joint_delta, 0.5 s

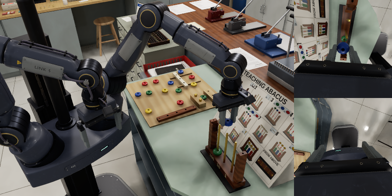R joints -56 22 -10 107 -11 67 52, 308 16 1040, 0 0 -100, 0 -100 0, 110. L joints 8 30 -17 79 -11 65 -38, 494 420 967, 0 0 -100, -33 -94 0, 34. Torso joints 504. Base. Camera 927 -244 1613, -67 48 -57, 63 77 -9

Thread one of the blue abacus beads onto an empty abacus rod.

L489529508494500483512491 B500500500
